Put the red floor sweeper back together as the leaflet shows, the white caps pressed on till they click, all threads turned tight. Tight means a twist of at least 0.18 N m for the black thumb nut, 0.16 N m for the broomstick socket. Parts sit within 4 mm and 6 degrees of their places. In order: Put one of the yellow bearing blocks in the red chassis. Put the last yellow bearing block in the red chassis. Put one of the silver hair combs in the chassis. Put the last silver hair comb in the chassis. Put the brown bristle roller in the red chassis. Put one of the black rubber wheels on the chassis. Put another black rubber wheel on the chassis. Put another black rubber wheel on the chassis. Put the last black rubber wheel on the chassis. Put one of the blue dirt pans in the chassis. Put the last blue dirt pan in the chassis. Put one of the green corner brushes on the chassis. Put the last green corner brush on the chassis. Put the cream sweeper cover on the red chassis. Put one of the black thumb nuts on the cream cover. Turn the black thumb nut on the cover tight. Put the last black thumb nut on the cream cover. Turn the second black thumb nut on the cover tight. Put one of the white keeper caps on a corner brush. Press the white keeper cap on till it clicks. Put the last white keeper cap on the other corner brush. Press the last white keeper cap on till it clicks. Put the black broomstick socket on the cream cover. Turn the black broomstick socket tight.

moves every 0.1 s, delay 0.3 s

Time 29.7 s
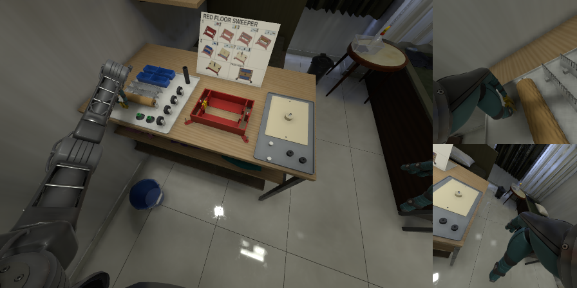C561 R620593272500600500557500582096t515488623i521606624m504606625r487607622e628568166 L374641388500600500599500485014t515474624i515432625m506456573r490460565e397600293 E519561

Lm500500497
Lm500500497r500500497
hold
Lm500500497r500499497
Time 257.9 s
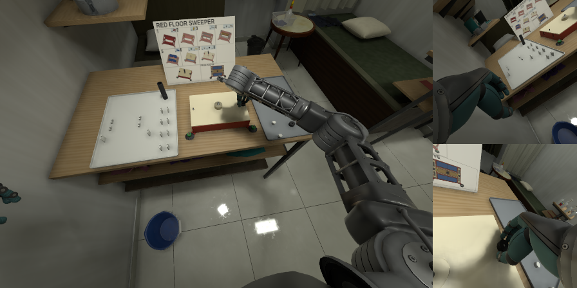C561 R536636380500600500548500588033t515523624i524571625m506570625r490541563e601595304 L379596255500600500513501401028t515475625i524431626m507431626r490460566e387608164 E475561

R500499499501449501500e522489490
R500500500501453501500
R501500501500456501500m500501500
R500500501500457501500
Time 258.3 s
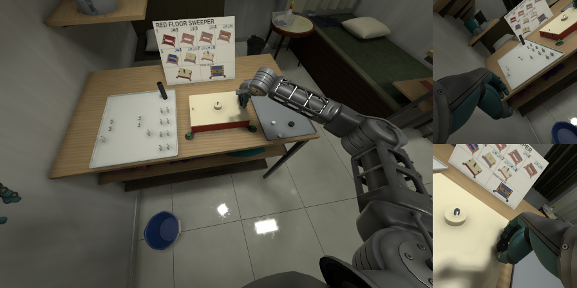C561 R536637380501600500461501592033t515523625i524571626m506570625r490540565e614591298 L379596255500600500513500401028t515475625i524431626m507431626r490460566e387608164 E475561

R500500501500457501500
R500500500500456500500t500504500i500497500m500497500
R499500500500453500500t500506500i500489500m500489500
R499500500500450500500t500506500i500494500
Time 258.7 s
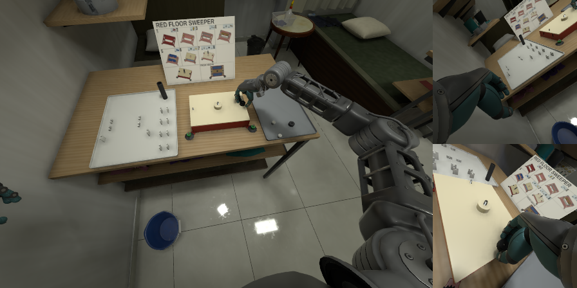C561 R536636380500600500415500553033t515523625i524571626m506571625r490540565e613592299 L379596255500600500513500401028t515475625i524431626m507431626r490460566e387607164 E475561

R499500500500457501500t500506500i499499500m500499500
R500500499500475501500t500506498i499495498m500497498
Rt501520494i498489497m500492496r500500498
Rt503531487i498484494m499485493r500500497
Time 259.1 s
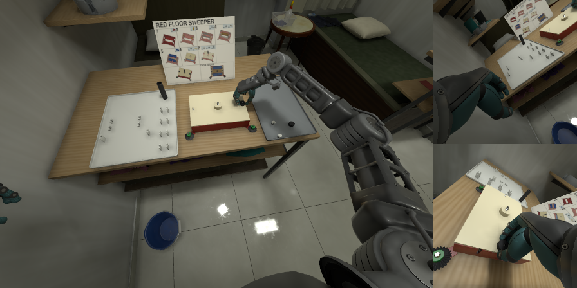C561 R536636380500600500400500497023t515527625i524565626m506564626r490540565e597593306 L379596255499600500513500401028t515475625i524431626m507431626r490460566e387607164 E475561

Rt504534485i497483494m499483492
Rt504534485i497482494m499483492r500500497
Rr500500497
R500500501500509499500e511498497
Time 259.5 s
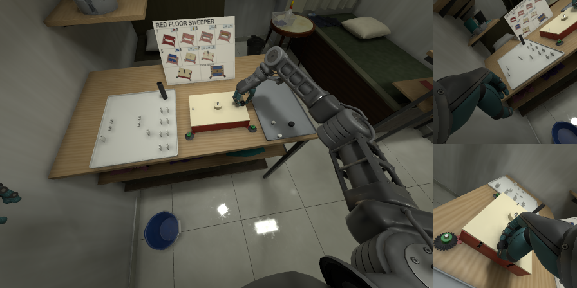C561 R536636380499600499401499483019t515529624i524563625m506564625r490540563e595592307 L379596255500600500513500401028t515475625i524431626m507431626r490460566e387607164 E475561

R500500501500526499500t503532486i498483493m500484493r500501497
R501499501501540499500t502530488i498484494m501486494
R501499501501545500500t502528489i497485495m501487495r500501497
R501499501500545500500t502527489i497487495r500501498
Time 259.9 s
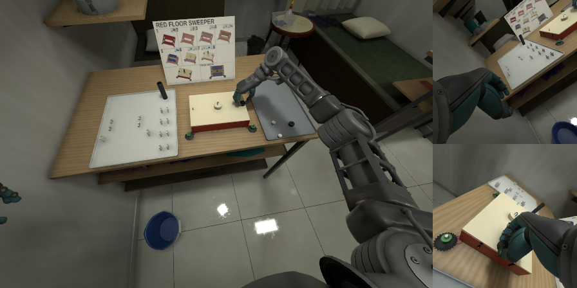C561 R536636380500600499400500492019t516530624i524563626m505563625r490540560e600592305 L379596255500600500513500401028t515475625i524431626m507431626r490460566e387608164 E475561

R501499501500544500500t503526491i497487496m499487495r500501498
R501500501500543500500t503524492i498488496r500501499
R501500500500544500500t503523492m499488495
R501500500500546500500e500503499
